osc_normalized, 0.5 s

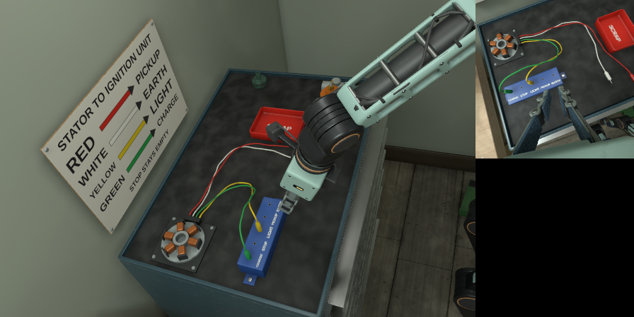R 509 359 1056, 37 -8 -93, -5 -100 6, 20. Camera 264 782 1742, 43 -53 -74, -88 -43 -20

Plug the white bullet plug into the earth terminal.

[0.091, -0.474, -0.043, 0.027, 0.561, 0.091, 0.71]
